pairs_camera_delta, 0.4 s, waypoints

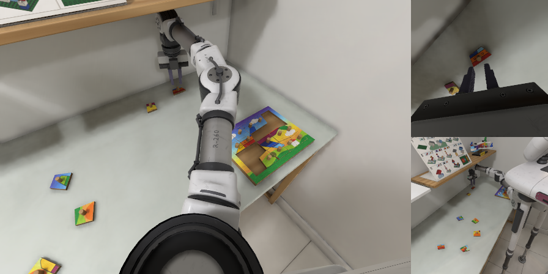R -124 -239 767, 0 64 77, 98 -14 11, 23. Base. Camera 507, 0 -63 -77

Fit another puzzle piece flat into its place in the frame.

position x=+0 y=+0 z=+0 | base forward=+12 left=-36 turn_left=+2.1
